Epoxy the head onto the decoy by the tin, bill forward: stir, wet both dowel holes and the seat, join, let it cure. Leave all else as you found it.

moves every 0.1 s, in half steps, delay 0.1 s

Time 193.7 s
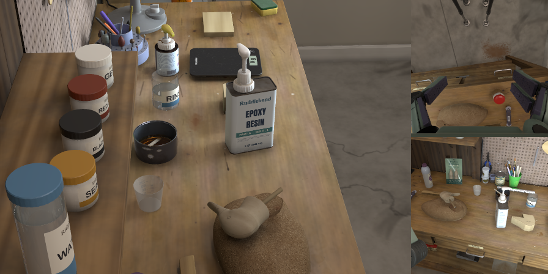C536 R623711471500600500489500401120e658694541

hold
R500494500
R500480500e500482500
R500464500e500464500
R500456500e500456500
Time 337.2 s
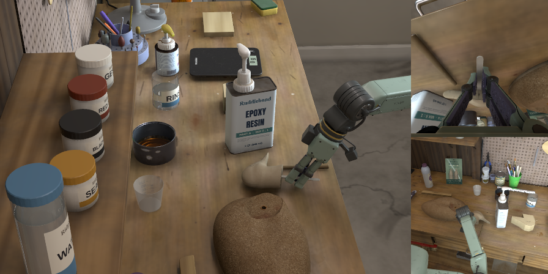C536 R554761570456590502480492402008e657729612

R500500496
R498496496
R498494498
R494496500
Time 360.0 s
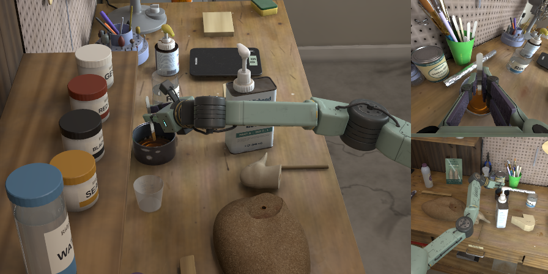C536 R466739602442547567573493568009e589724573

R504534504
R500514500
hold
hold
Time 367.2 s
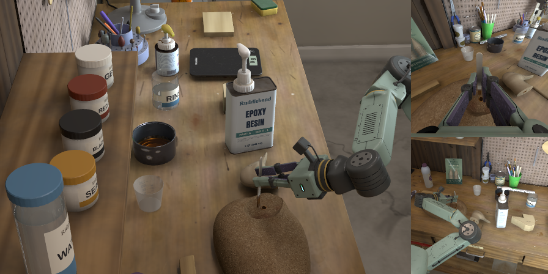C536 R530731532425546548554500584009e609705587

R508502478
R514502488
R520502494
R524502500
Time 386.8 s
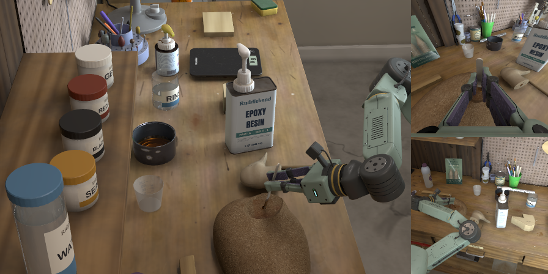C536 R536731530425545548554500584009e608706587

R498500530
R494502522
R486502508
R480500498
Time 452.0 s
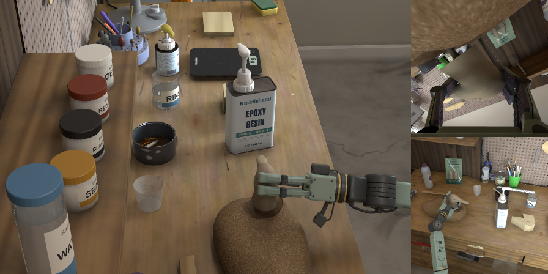C536 R530733533400496509495445417085e665779556

R500510500e500518490
R500512500e498524486
R500512500e498526484
R500512500e498522486
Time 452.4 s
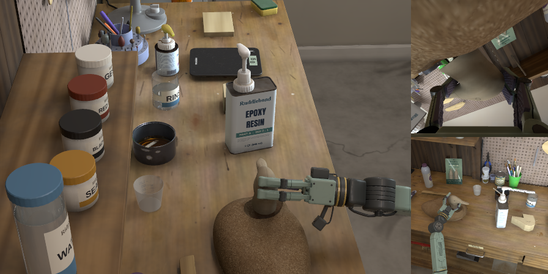C536 R530735533400496509495445417085e665782554

R500512500
R500512500
R500510502e500516490
R500510500e498522486
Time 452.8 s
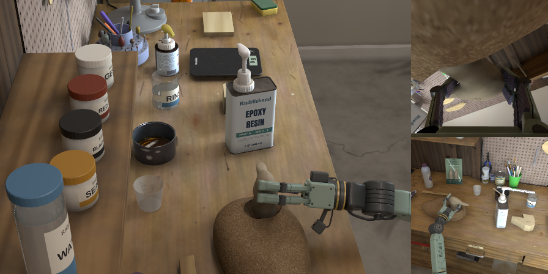C536 R530738533400496509495445417085e665786552

R500514500e498522484
R500518500e500522484
R498500500e500494506
Re502486512
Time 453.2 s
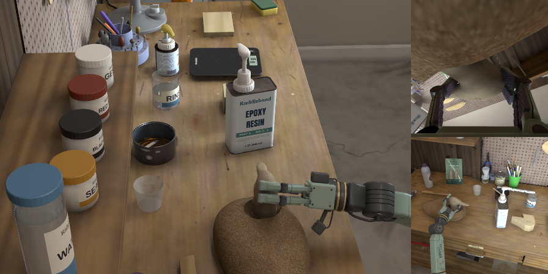C536 R530738533401495509496445417085e664790549

R500500500
hold
hold
hold
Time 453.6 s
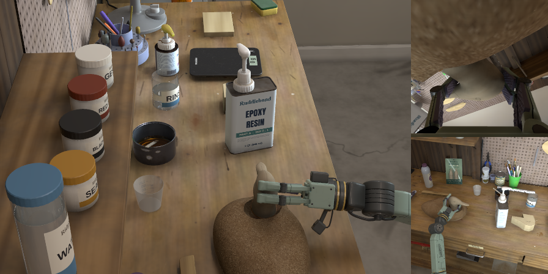C536 R530738533400496509495445417085e664788550

R500500500500500500523
hold
hold
hold
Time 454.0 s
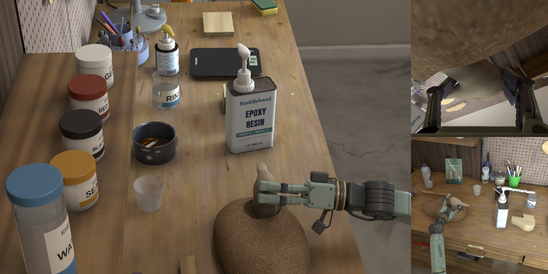C536 R530738533400496509495445417095e664788550

hold
hold
R508500500
R530500498
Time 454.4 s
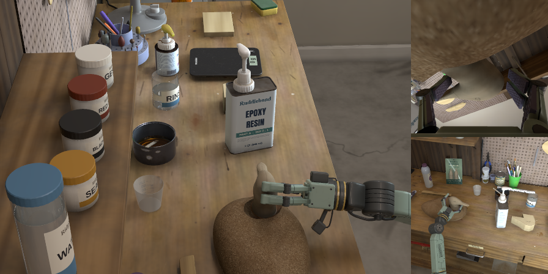C536 R530738533400496509495445417108e664788550

R548500496
R554498494500500498500
R550496498500500494500
R544496504498500484500
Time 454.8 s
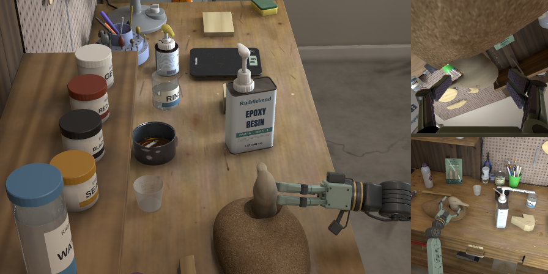C536 R539738532400496509494445417108e672790550

R540496508496500474500
R534494512496498464500
R532494516496498456500
R530494516496500454500
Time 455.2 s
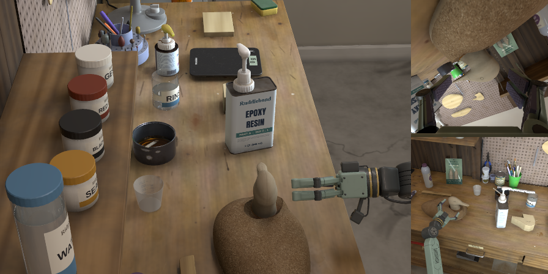C536 R548737534402517509483445418108e679776557

R532494518496500454500
R532494516496500454500
R532492518496500452500
R532492516496500452500
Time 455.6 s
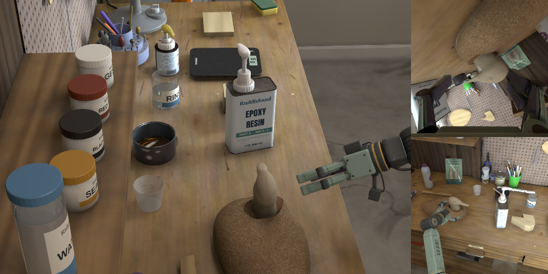C536 R555736538413549508465452420108e681750565

R528494512496498460500
R514496506498498480500
R504498502500500494500
R500502500
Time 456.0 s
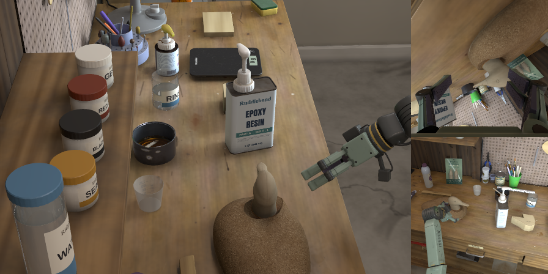C536 R559734540426567506456459420108e679734566

hold
hold
hold
hold
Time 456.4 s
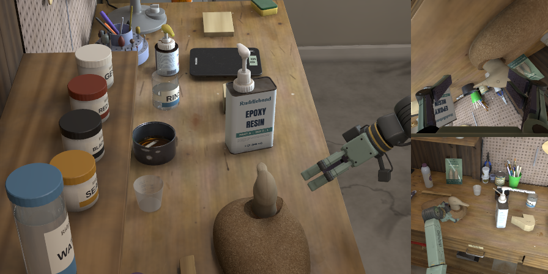C536 R559734540427568506455459420108e679734566

hold
hold
hold
hold
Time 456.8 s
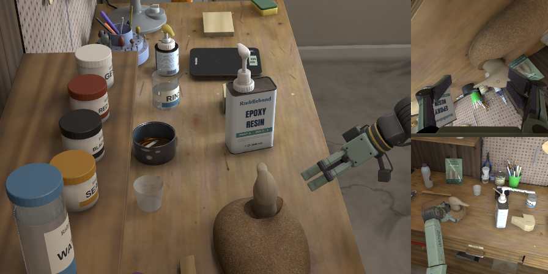C536 R559734540426567506456459420108e679734566

hold
hold
hold
hold
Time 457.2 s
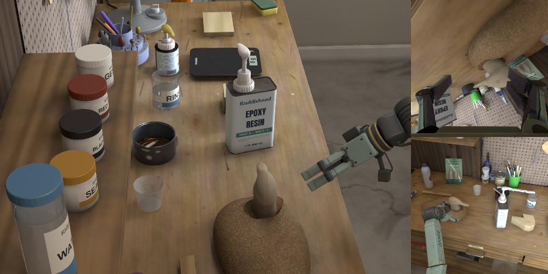C536 R559734540426567506456459420108e679734566

hold
hold
hold
hold
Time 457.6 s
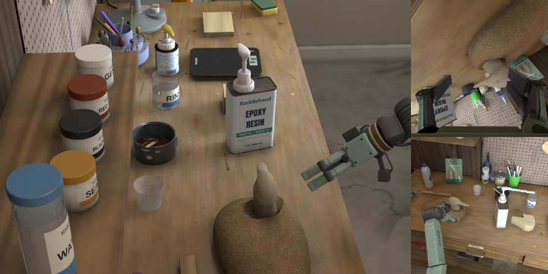C536 R559734540426567506456459420108e679734566

hold
hold
hold
hold
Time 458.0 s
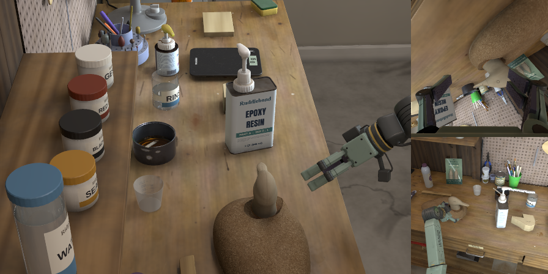C536 R559734540426567506456459420108e679734566

hold
hold
hold
hold
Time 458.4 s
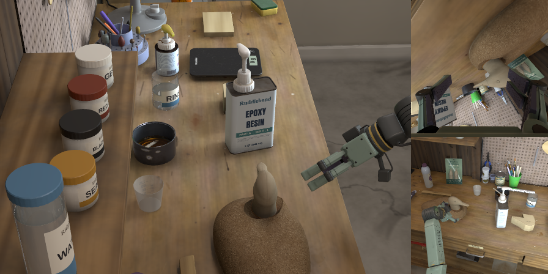C536 R559734540426567506456459420108e679734566

hold
hold
hold
hold
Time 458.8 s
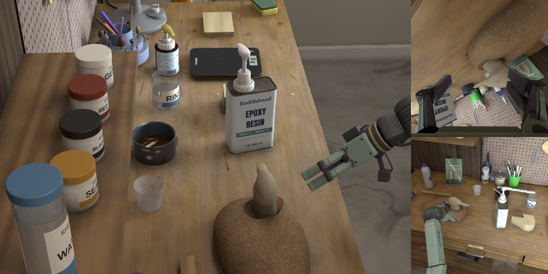C536 R559734540426567506456459420108e679734566

hold
hold
hold
hold
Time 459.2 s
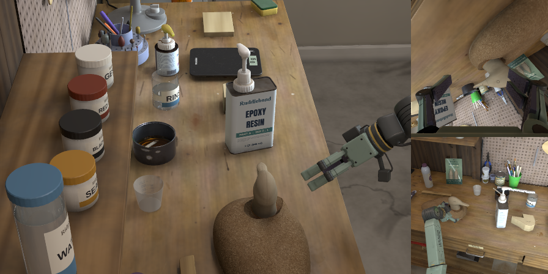C536 R559734540426567506456459420108e679734566

hold
hold
hold
hold
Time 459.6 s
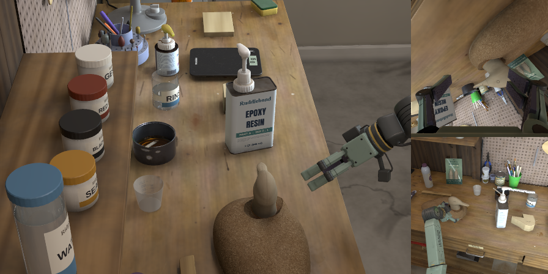C536 R559734540426567506456459420108e679734566

hold
hold
hold
hold
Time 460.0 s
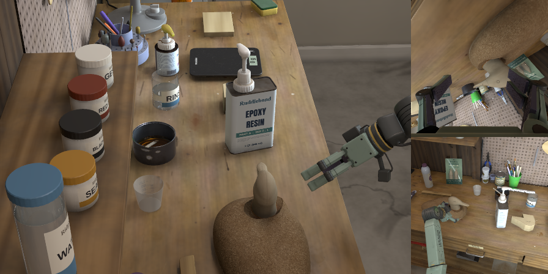C536 R559734540426567506456459420108e679734566

hold
hold
hold
hold
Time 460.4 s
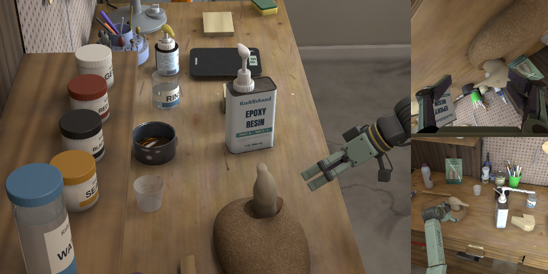C536 R559734540426567506456459420108e679734566

hold
hold
hold
hold
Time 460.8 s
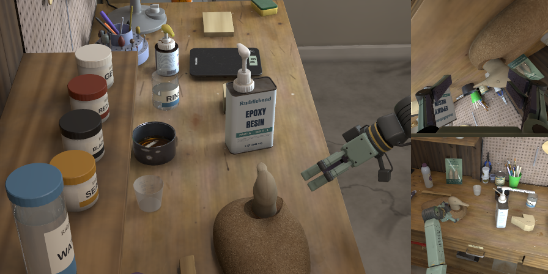C536 R559734540426567506456459420108e679734566

hold
hold
hold
hold
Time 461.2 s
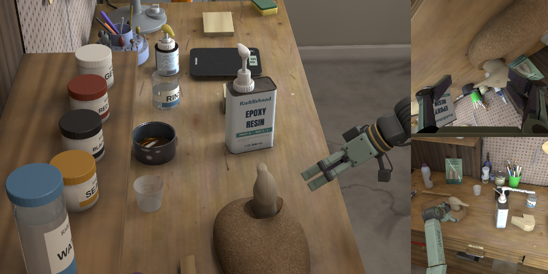C536 R559734540426567506456459420108e679734566

hold
hold
hold
hold
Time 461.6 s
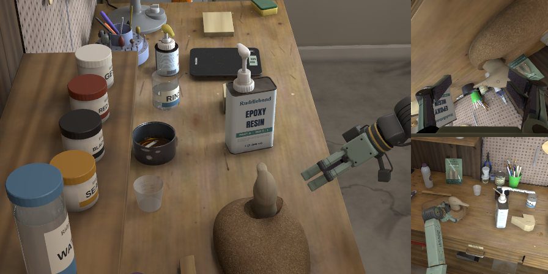C536 R559734540426567506456459420108e679734566

hold
hold
hold
hold
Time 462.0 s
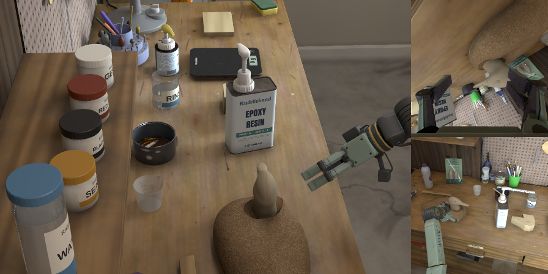C536 R559734540426567506456459420108e679734566

hold
hold
hold
hold
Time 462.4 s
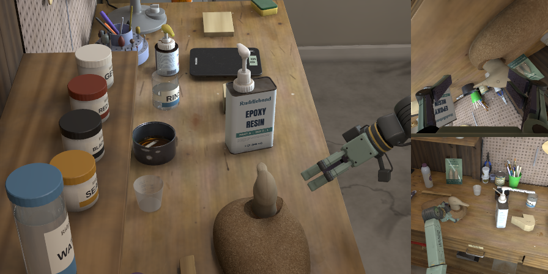C536 R559734540426567506456459420108e679734566

hold
hold
hold
hold
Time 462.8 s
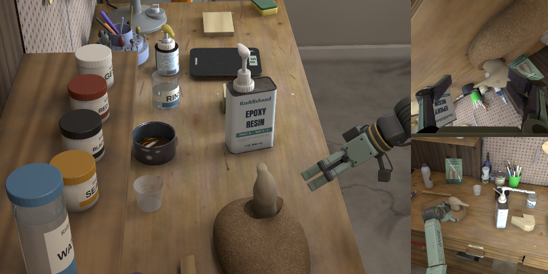C536 R559734540426567506456459420108e679734566

hold
hold
hold
hold
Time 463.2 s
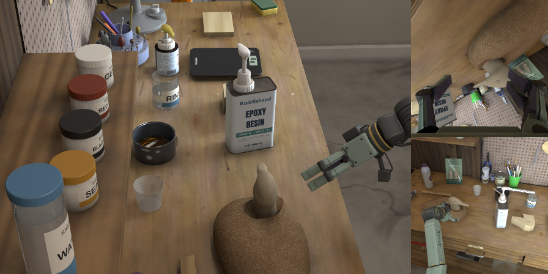C536 R559734540426567506456459420108e679734566

hold
hold
hold
hold
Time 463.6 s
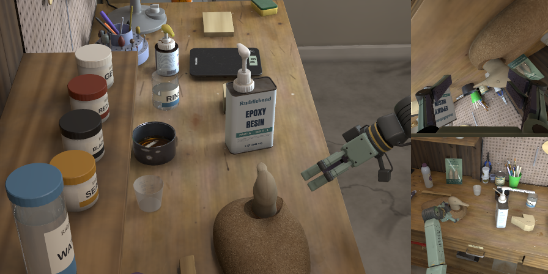C536 R559734540426567506456459420108e679734566

hold
hold
hold
hold
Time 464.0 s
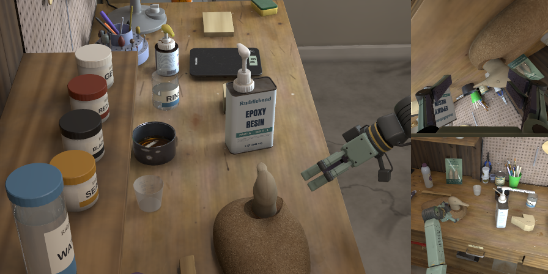C536 R559734540426567506456459420108e679734566

hold
hold
hold
hold
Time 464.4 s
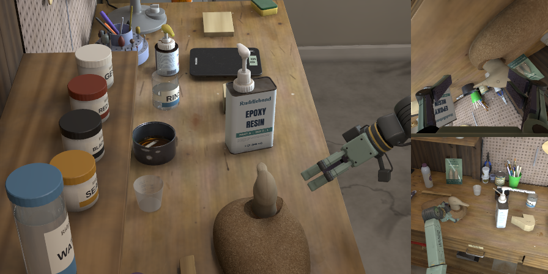C536 R559734540426567506456459420108e679734566

hold
hold
hold
hold
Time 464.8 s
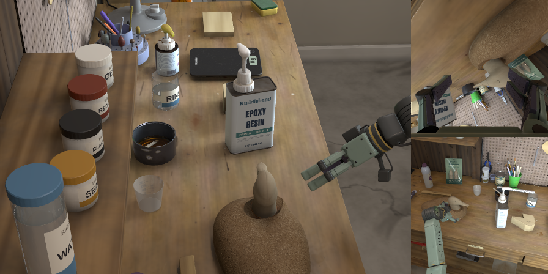C536 R559734540426567506456459420108e679734566

hold
hold
hold
hold
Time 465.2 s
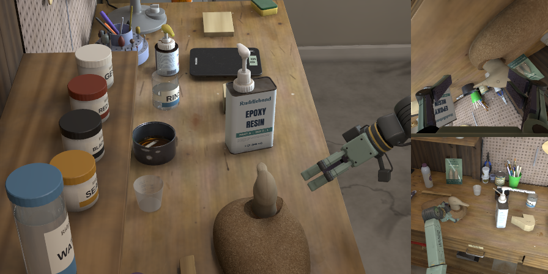C536 R559734540426567506456459420108e679734566

hold
hold
hold
hold
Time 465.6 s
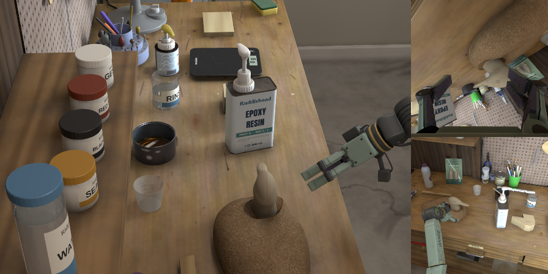C536 R559734540426567506456459420108e679734566

hold
hold
hold
hold
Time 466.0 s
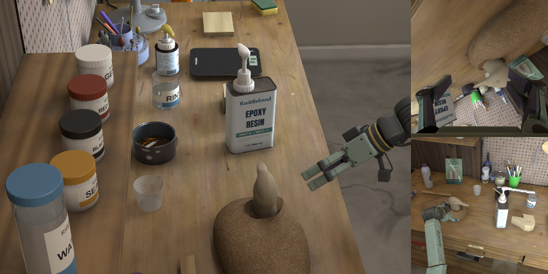C536 R559734540426567506456459420108e679734566

hold
hold
hold
hold
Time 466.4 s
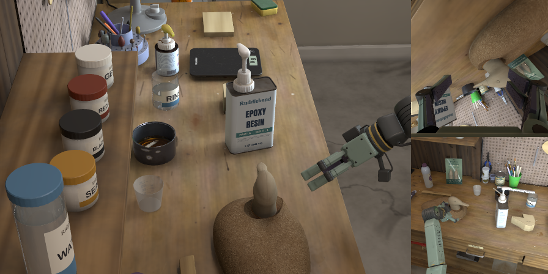C536 R559734540426567506456459420108e679734566

hold
hold
hold
hold
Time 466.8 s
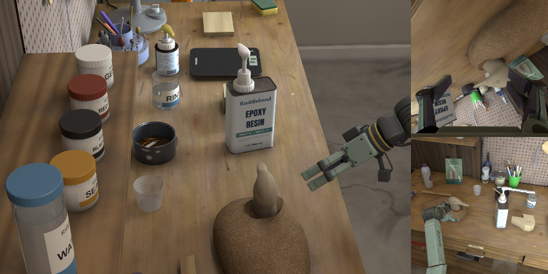C536 R559734540426567506456459420108e679734566

hold
hold
hold
hold
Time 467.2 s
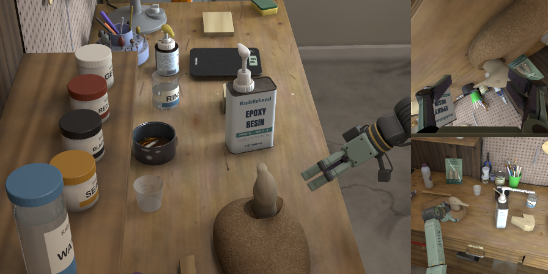C536 R559734540426567506456459420108e679734566

hold
hold
hold
hold
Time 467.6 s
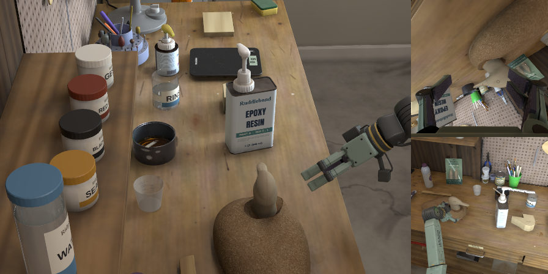C536 R559734540426567506456459420108e679734566

hold
hold
hold
hold
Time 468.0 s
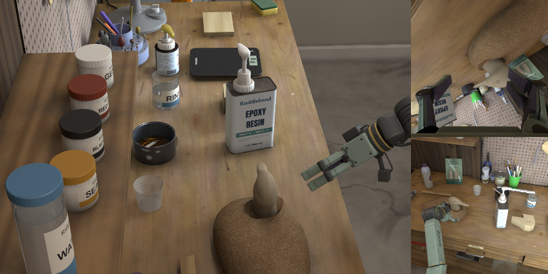C536 R559734540426567506456459420108e679734566

hold
hold
hold
hold
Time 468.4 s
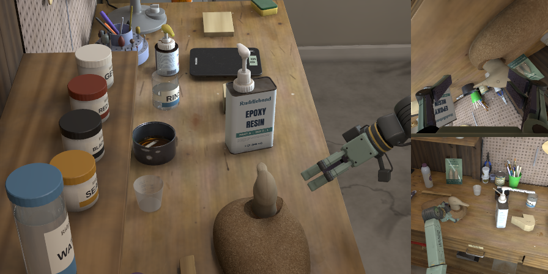C536 R559734540426567506456459420108e679734566

hold
hold
hold
hold
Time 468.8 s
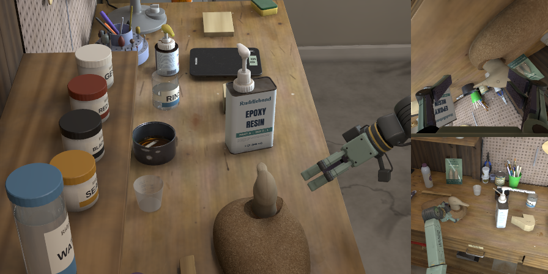C536 R559734540426567506456459420108e679734566

hold
hold
hold
hold
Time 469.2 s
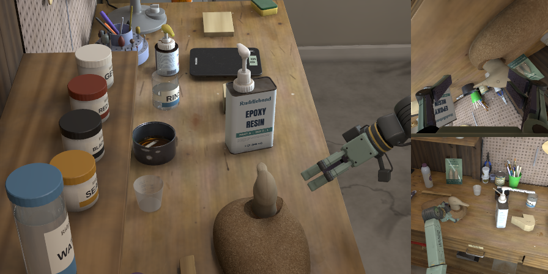C536 R559734540426567506456459420108e679734566

hold
hold
hold
hold
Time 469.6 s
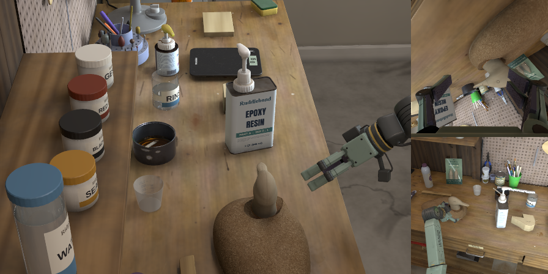C536 R559734540426567506456459420108e679734566

hold
hold
hold
hold
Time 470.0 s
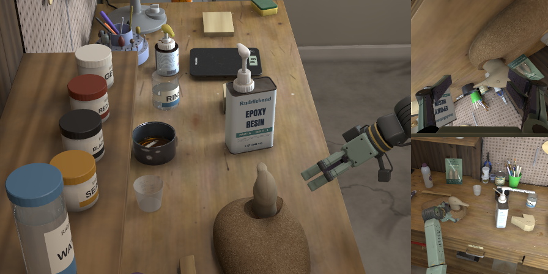C536 R559734540426567506456459420108e679734566

hold
hold
hold
hold
